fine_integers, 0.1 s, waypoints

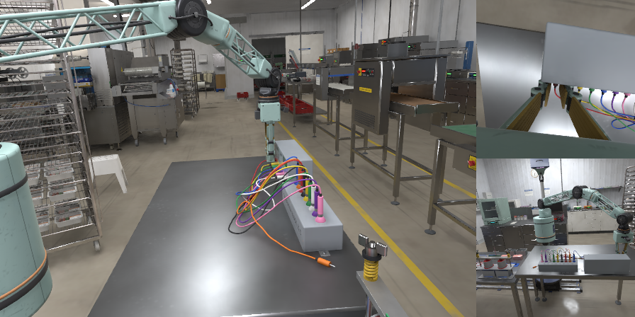R 792 -742 68, 0 1 -100, -100 0 0, 22. Base. Camera -634 -576 473, 96 -2 -27, -3 -100 -6
79183,-74162,6781,-22204,22121,53,2239,0,0,0

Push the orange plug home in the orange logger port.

79183,-74162,8781,-22203,22179,100,2301,3,-2,-6
